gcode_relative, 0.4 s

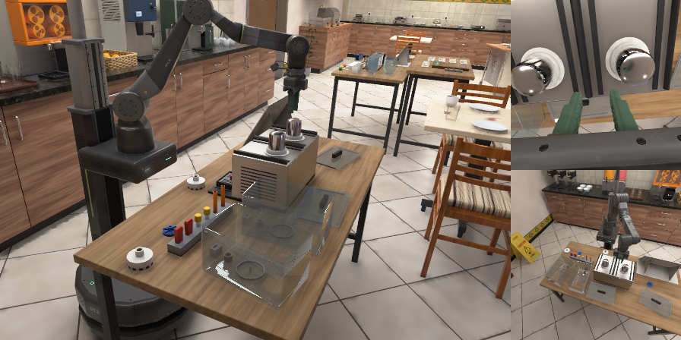R 634 229 330, 1 0 -100, 2 100 0, 34. Base. Camera 1094 -1104 714, -38 83 -42, 90 43 4

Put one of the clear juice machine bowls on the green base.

G91 G1 X19.9 Y-108.1 Z-5.1 A-0.2 B0.4 C-1.8 S34.1
